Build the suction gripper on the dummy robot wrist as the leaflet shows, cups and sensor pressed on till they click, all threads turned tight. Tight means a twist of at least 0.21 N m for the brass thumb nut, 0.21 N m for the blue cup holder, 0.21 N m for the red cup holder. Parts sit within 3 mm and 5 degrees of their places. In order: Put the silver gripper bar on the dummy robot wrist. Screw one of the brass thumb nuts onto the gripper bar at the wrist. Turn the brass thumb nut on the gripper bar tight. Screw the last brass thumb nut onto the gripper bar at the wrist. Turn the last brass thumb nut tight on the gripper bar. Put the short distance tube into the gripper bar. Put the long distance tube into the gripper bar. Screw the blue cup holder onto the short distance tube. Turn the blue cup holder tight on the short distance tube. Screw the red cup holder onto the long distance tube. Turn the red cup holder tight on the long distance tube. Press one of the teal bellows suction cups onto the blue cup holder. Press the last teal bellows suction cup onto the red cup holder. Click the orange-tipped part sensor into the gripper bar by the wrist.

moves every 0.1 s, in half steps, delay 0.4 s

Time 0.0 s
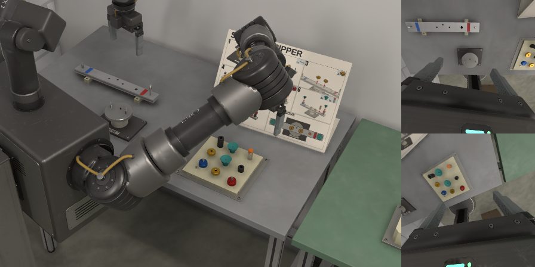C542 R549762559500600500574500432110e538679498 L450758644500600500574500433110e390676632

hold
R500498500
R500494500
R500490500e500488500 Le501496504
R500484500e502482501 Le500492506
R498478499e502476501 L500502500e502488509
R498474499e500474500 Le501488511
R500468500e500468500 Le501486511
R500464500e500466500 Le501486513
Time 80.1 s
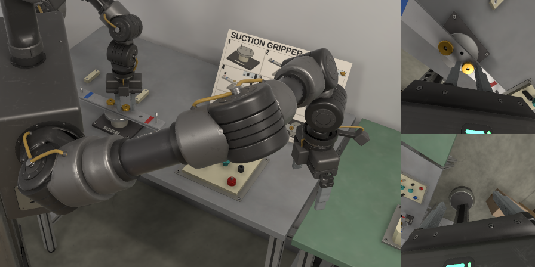C542 R564724465500600500526500404110e523641419 L450805622500600500598500522034e411699653

L500500500500374500500
L501500498500374500500
L500500500499374502500
L500500500499374502500
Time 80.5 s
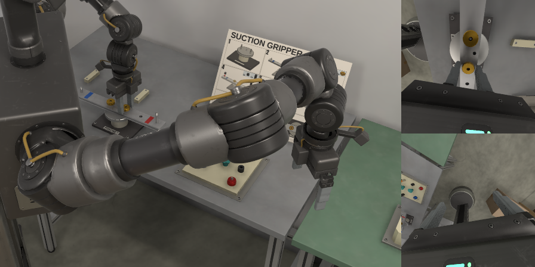C542 R564724465500600500526500404110e523641419 L450805622500600500554500584034e410699653

L500498500500372500500
L500498500502374501500e502498501
L498500499502374501500
L501500498500374500500
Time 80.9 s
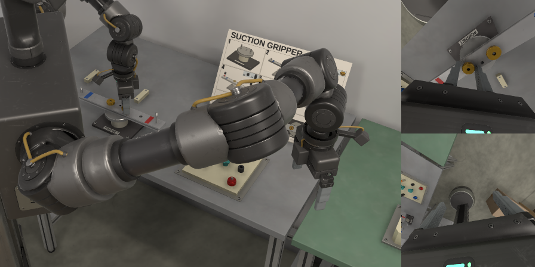C542 R564724465500600500526500404110e523641419 L450805623500600500468500595034e410699653

L500500500500372500500
L500500500500372500500
L500500500500374500500e504498499
L498500499500374500500
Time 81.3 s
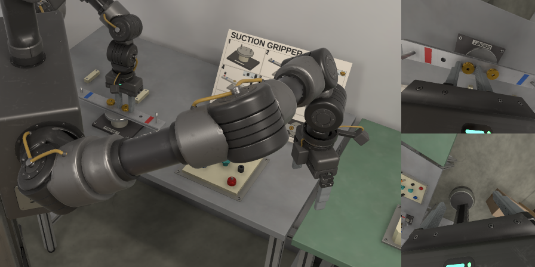C542 R564724465500600500526500404110e523641419 L450805622500600500406500534034e410699653

L500500500500376500500
L500500500499376502500
L500500500500374500500
L500500500500372500500
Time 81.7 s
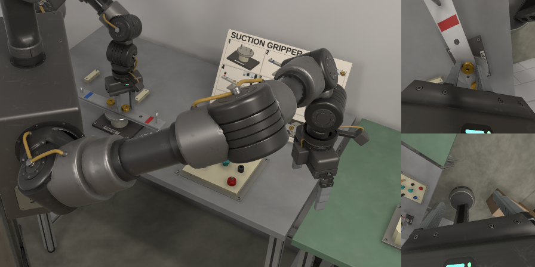C542 R564724465500600500526500404110e523641419 L450805622500600500416500446034e409700653

L500500500500374500500e504494501
L500498500500374500500
L501498498500400500466
L499500498500448500500
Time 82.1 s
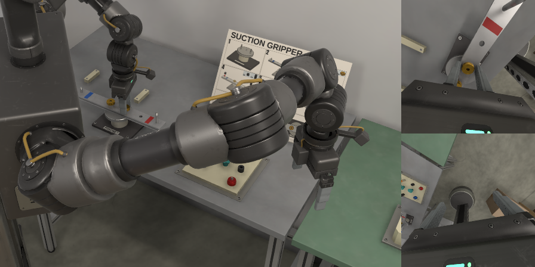C542 R564724465500600500526500404110e523641419 L450805622500600500489500401034e409700653

L500500500500484500500
hold
hold
hold
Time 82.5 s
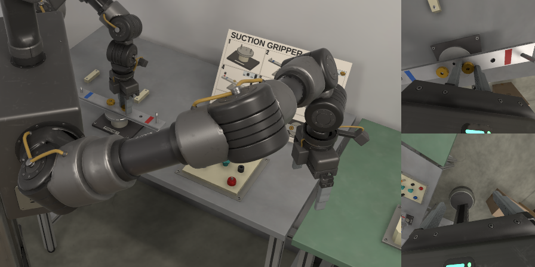C542 R564724465500600500526500404110e523641419 L450805622500600500562500422027e409700653

hold
hold
L501502498
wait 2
L501502498500550500500
L501502498500600500500
L501502498500626500500
L501502498500628500500
L501502498500628500500
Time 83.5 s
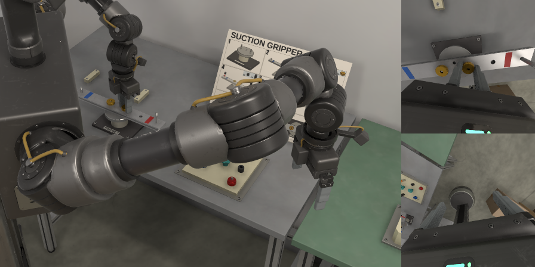C542 R564724465500600500526500404110e523641419 L450805622500600500561500421027e410700653

L501502498500628500500e506496500
L501502498500628500500
L501502498500630500500
L501502498500628500500
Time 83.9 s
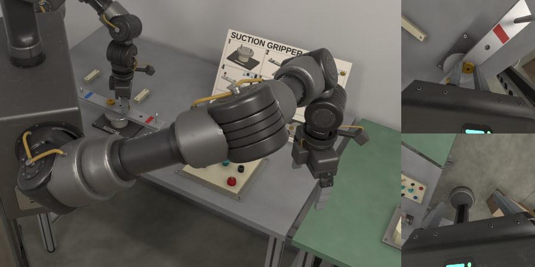C542 R564724465500600500526500404110e523641419 L450805623500600500491500400026e409700653

L501502498500628500500
L501502498500628500500e506498500
L501502498500628500500
L501502498500628500500
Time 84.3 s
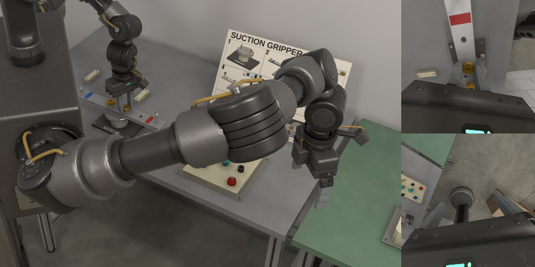C542 R564724465500600500526500404110e523641419 L450805623500600500416500445026e409700653

L501502498500630500500
L501502498500628500500
L501502498500628500500e509498498
L501502498500630500500
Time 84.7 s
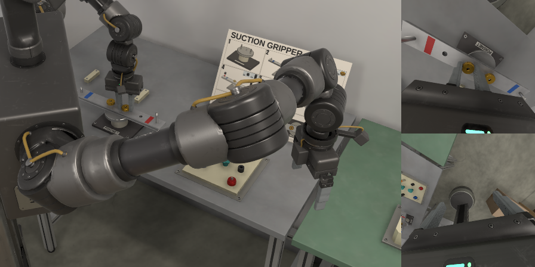C542 R564724465500600500526500404110e523641419 L450805623500600500405500531026e410699653

L501502498500630500500
L501502498500628500500
L501502498500628500500
L501502498500628500500e506498500
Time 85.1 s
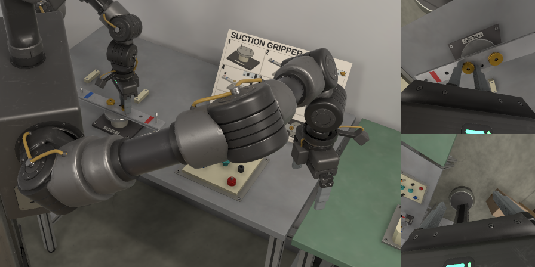C542 R564724465500600500526500404110e523641419 L450805623500600500466500594026e410699653

L501502498500630500500
L500502500500628500500
L500502500500620500500
L500502500500578500500
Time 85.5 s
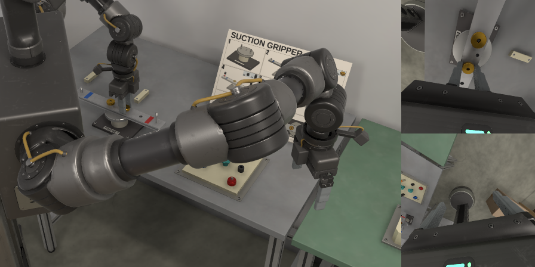C542 R564724465500600500526500404110e523641419 L450805622500600500562500579026e411699653

L500502500500532500500e506496500
hold
hold
hold
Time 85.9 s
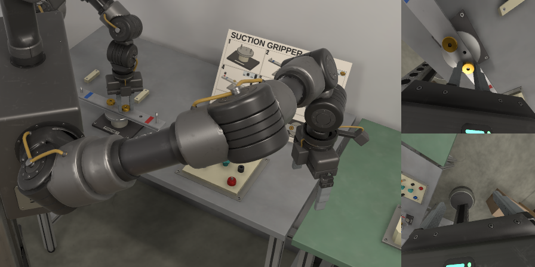C542 R564724464500600500526500404110e523641419 L450805622500600500599500513026e411699653

L500502500500500500510
L500502500500500500508
hold
hold
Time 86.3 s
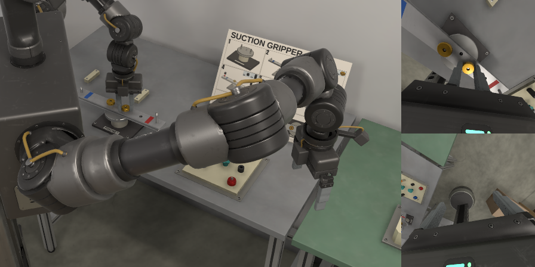C542 R564724464500600500526500404110e523641419 L450805622500600500600500499026e411698653

L501500498500472500500
L501500498500426500500
L500500500500388500500
L500498500500374500500
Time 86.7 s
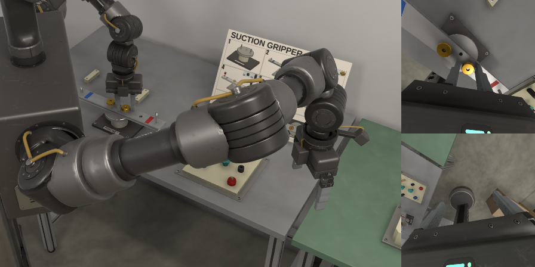C542 R564724465500600500526500404110e523641419 L450805623500600500600500499034e411698653

L500500500500374500500
L500500500500374500500e500500500
L498500499500374500500
L500498500500372500500
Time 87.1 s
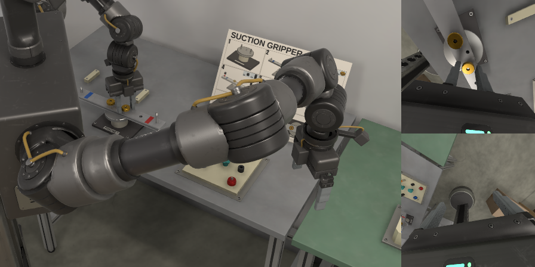C542 R564724465500600500526500404110e523641419 L450805622500600500578500562035e411699653

L500500500500374500500
L500500500502374501500e504498501
L498500499502374501500
L500500500500374500500
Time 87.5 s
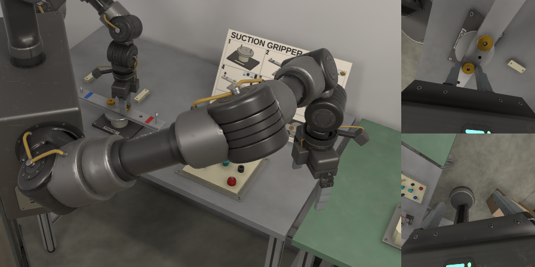C542 R564724465500600500526500404110e523641419 L450805622500600500501500600035e410699653

L500500500500374500500
L500500500500372500500
L498500499500374500500e502496501
L500500500500374500500
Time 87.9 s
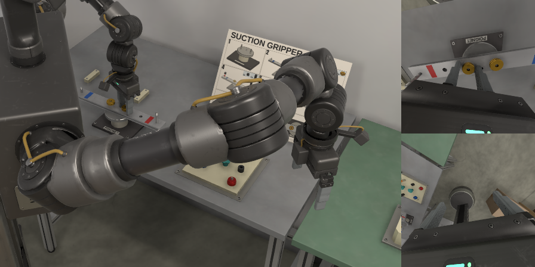C542 R564724465500600500526500404110e523641419 L450805622500600500430500571035e410699653

L502498499500376500500
L501500498499374502500
L500500500499374502500
L500500500500374500500
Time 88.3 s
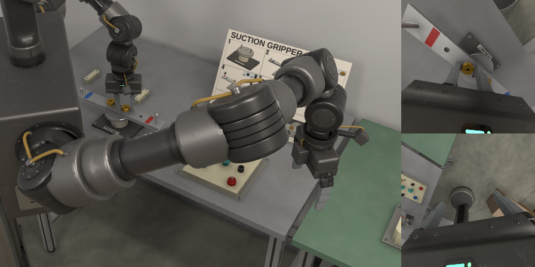C542 R564724465500600500526500404110e523641419 L450805622500600500403500478035e410700653

L498500499500376500500e500498500
L500500500500376500500
L502498501500374500500
L500500500500372500500
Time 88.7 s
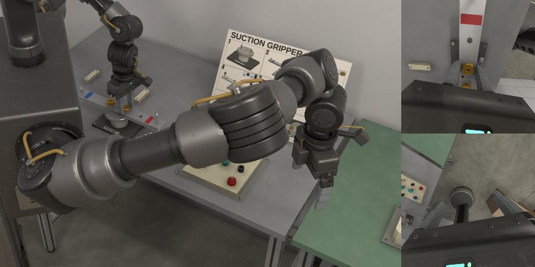C542 R564724465500600500526500404110e523641419 L450805622500600500447500415035e410700653

L498500499500402500466
L498500499500448500500
hold
hold
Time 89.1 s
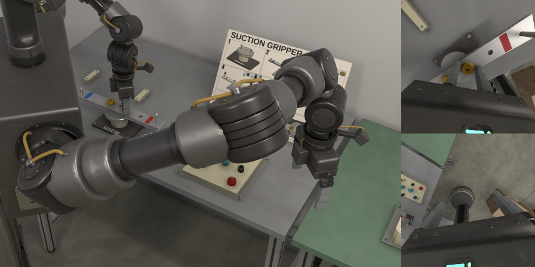C542 R564724465500600500526500404110e523641419 L450805622500600500544500410035e409701653

hold
hold
hold
hold
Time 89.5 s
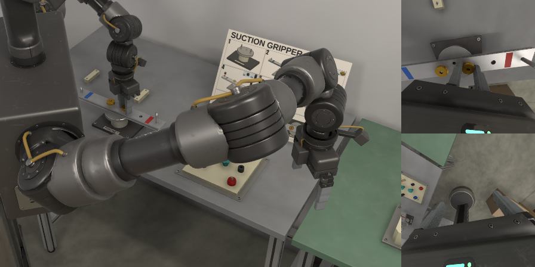C542 R564724465500600500526500404110e523641419 L450805622500600500563500422026e409701653

L502500499500550500500
L502500499500600500500e508496500
L502500499500624500500
L501500498500628500500
L501500498500628500500
L501500498500626500500
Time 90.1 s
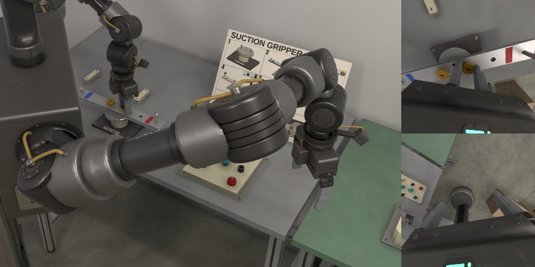C542 R564724465500600500526500404110e523641419 L449805622500600500534500406026e409701653

L501500498500628500500e504496501
L501500498500628500500
L501500498498630499500
L501500496498630499500
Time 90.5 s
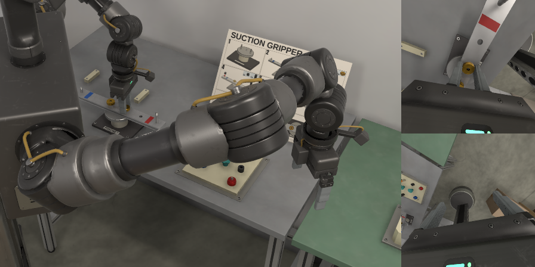C542 R564724465500600500526500404110e523641419 L449805623500600500448500414026e409701653

L501500496500628500500e503494503
L501500496500626500500
L501500498500626500500
L501500498500626500500
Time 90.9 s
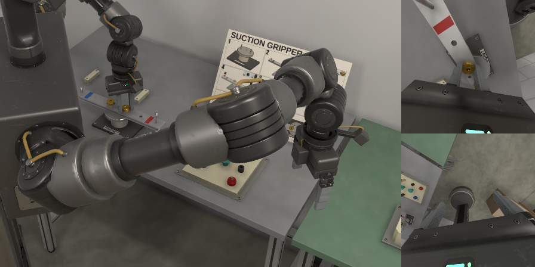C542 R564724465500600500526500404110e523641419 L450805623500600500401500489026e410700653

L499500498498626499500
L499500498498626499500
L499500498500626500500e504494501
L499500498500626500500
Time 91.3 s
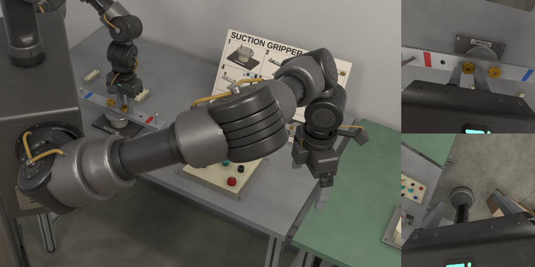C542 R564724465500600500526500404110e523641419 L450805623500600500422500562026e410700653

L499500498500626500500
L501498498500628500500
L501498498498628499500
L501498498498630501500e501494502
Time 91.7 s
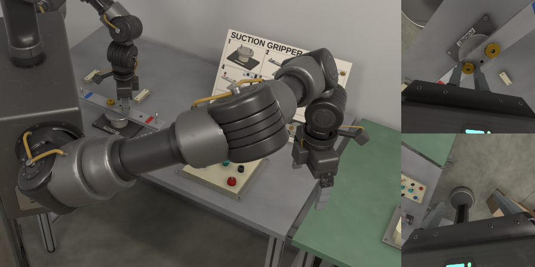C542 R564724465500600500526500404110e523641419 L450805623500600500510500599026e411699653

L500500500500630500500
L500500500500622500500
L500500500500580500500
L500500500500532500500
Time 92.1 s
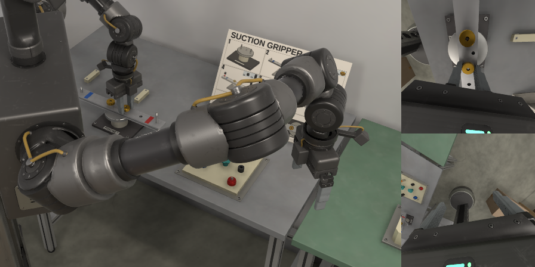C542 R564724465500600500526500404110e523641419 L450805622500600500577500563028e410699653

hold
hold
L500500500500502500512
hold
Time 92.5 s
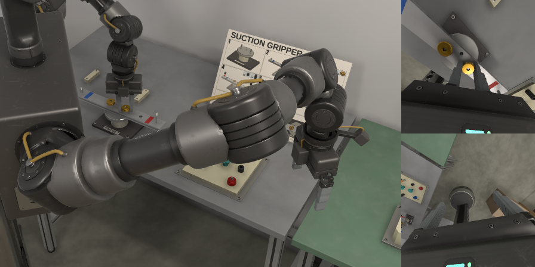C542 R564724465500600500526500404110e523641419 L450805622500600500600500501026e411699653

hold
hold
hold
hold
L501476498
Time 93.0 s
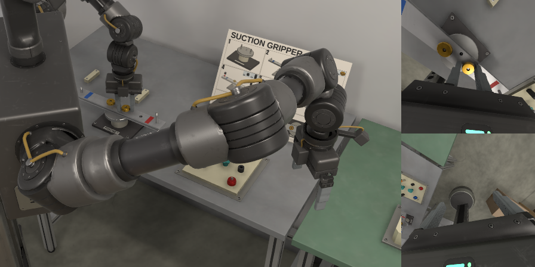C542 R564724465500600500526500404110e523641419 L450805622500600500600500500038e411699653

L505454497
L522444489
L541450478500500500492e542482499
L569464463
L590476453
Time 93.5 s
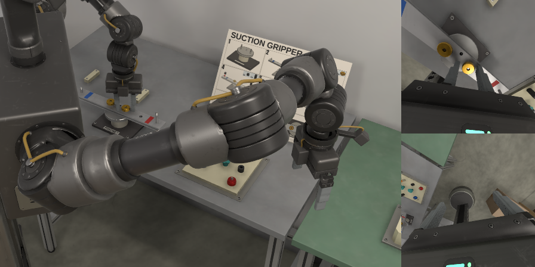C542 R564724465500600500526500404110e523641419 L450804622500600500600500500038e410698653

L605484444
L607486443
L606490441
L606494442
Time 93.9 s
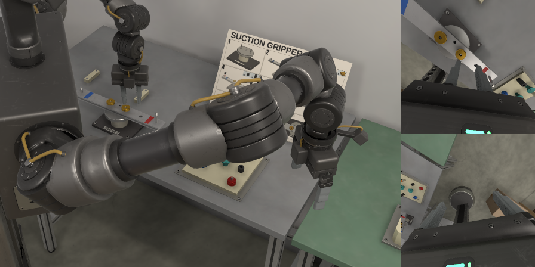C542 R564723465500600500526500404110e523641419 L457794618501600500600499500030e417695653

L606502442e613500445
L606510442
L607516443
L607520443
